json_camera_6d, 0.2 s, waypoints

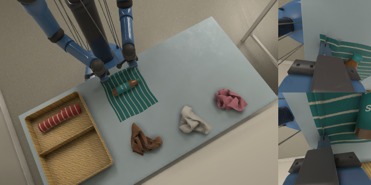R -225 -80 1411, 4 31 95, 48 82 -29, 3. L -49 -172 1433, 5 31 95, 48 83 -29, 2. Base. Camera 1318, -4 -31 -95
{"right": {"position": [-0.225, -0.080, 1.411], "rotation": [0.874, -0.472, 0.117, 0.484, 0.824, -0.294], "gripper": 0.003}, "left": {"position": [-0.049, -0.172, 1.433], "rotation": [0.877, -0.469, 0.108, 0.479, 0.827, -0.294], "gripper": 0.002}, "base": [0.000, 0.000, 0.000]}

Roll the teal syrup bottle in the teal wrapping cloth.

{"right": {"position": [-0.225, -0.079, 1.414], "rotation": [0.874, -0.471, 0.119, 0.484, 0.824, -0.294], "gripper": 0.006}, "left": {"position": [-0.048, -0.171, 1.434], "rotation": [0.876, -0.470, 0.107, 0.479, 0.827, -0.293], "gripper": 0.005}, "base": [0.000, 0.000, 0.000]}
